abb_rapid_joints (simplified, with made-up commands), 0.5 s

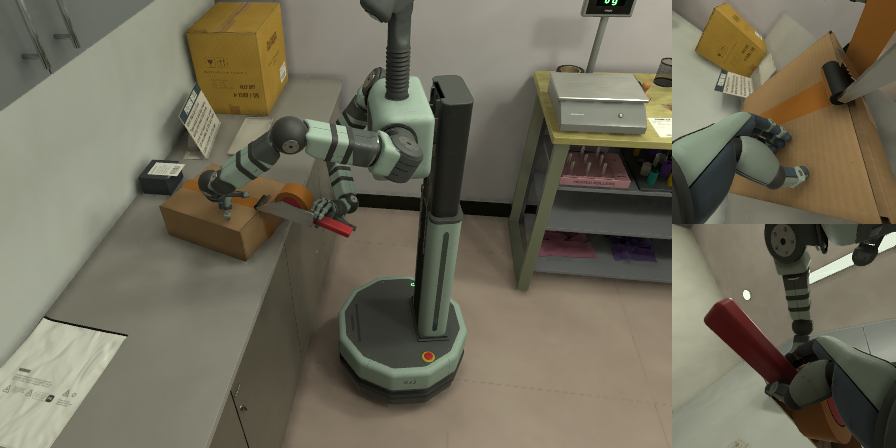R joints 37 13 63 92 -67 -27 -148, 295 157 922, 46 89 0, -14 7 99, 15, tips 12 24 104, 18 52 105, 4 53 105, -11 55 102. L joints 118 8 6 71 -37 -39 -63, 568 101 937, 1 0 -100, -10 100 0, 39, tips 13 -14 105, 18 -65 106, 3 -67 106, -10 -66 102. Torso joints 730. Base. Camera 246 1331 1895, 0 -77 -64, -100 4 -4
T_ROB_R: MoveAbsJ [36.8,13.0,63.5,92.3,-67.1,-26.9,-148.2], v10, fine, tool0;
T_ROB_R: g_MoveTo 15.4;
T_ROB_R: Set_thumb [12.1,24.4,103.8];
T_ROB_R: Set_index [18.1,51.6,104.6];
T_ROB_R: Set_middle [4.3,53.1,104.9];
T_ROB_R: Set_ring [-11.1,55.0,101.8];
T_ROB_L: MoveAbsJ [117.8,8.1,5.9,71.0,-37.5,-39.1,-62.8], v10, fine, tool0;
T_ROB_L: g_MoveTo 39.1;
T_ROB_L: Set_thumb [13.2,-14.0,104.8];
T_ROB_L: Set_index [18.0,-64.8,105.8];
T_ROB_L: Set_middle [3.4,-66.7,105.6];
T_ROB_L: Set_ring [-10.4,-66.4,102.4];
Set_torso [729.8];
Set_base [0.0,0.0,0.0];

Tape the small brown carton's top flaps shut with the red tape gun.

T_ROB_R: MoveAbsJ [36.6,10.7,61.4,74.2,-65.7,-37.3,-154.7], v150, fine, tool0;
T_ROB_R: g_MoveTo 0.5;
T_ROB_R: Set_thumb [25.9,70.6,70.8];
T_ROB_R: Set_index [16.8,28.7,93.2];
T_ROB_R: Set_middle [4.3,32.3,93.6];
T_ROB_R: Set_ring [-10.4,44.8,98.7];
T_ROB_L: MoveAbsJ [116.0,8.2,5.8,70.4,-37.3,-38.9,-63.4], v20, fine, tool0;
T_ROB_L: g_MoveTo 45.6;
T_ROB_L: Set_thumb [11.2,-8.9,104.8];
T_ROB_L: Set_index [18.0,-66.3,105.6];
T_ROB_L: Set_middle [3.4,-67.1,106.0];
T_ROB_L: Set_ring [-10.7,-65.8,101.8];
Set_base [0.0,-0.1,0.0];
